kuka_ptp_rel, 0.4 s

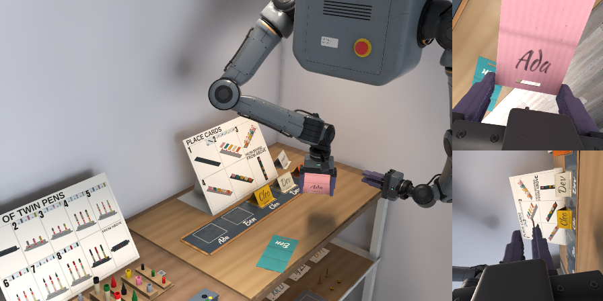R joints 10 12 -41 40 -70 39 52, 253 24 183, 1 100 0, 0 0 -100, 16. L joints -39 22 -56 116 58 -65 31, 44 106 185, 0 -1 -100, 51 -86 1, 90. Torso joints 786. Base. Camera -1274 -601 1004, 70 58 -42, 65 -76 1

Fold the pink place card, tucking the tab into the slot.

R: PTP_REL {A1 -2.69, A2 -2.38, A3 2.47, A4 3.32, A5 2.61, A6 -4.99, A7 1.78}
L: PTP_REL {A1 8.68, A2 5.01, A3 -2.77, A4 1.89, A5 -5.73, A6 -8.32, A7 -16.09}
L: GRIP(87.9)
